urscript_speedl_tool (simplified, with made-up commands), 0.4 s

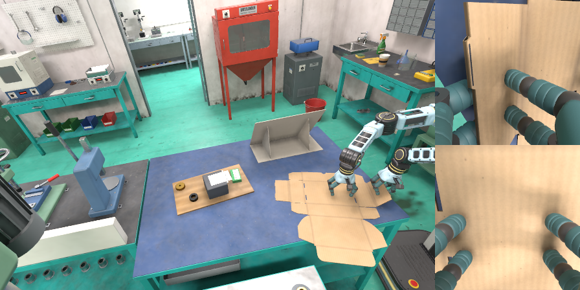R 500 919 772, 0 100 0, -98 0 18, 66, tips 19 -43 131, 19 40 131, -19 41 131, -19 -41 131. L 656 901 743, -25 97 4, -95 -25 18, 0, tips 19 4 129, 19 -11 129, -19 -11 129, -19 4 129. Base. Camera 936, -8 58 81, 99 13 0

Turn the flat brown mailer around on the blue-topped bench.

right: speedl(in_tool([-0.003, -0.009, -0.151, -0.01, 0.01, 0.15]), a=5)
right: rq_move(138)
right: set_thumb([0.000, 0.029, 0.000])
right: set_index([0.000, -0.031, 0.000])
right: set_middle([0.000, -0.029, 0.000])
right: set_ring([0.000, 0.031, 0.000])
left: speedl(in_tool([0.062, -0.023, -0.005, 0.00, -0.06, 0.26]), a=5)
left: rq_move(255)
left: set_thumb([0.000, 0.000, 0.000])
left: set_index([0.000, 0.000, 0.000])
left: set_middle([0.000, 0.000, 0.000])
left: set_ring([0.000, 0.000, 0.000])
set_base([0.000, 0.000, 0.000])
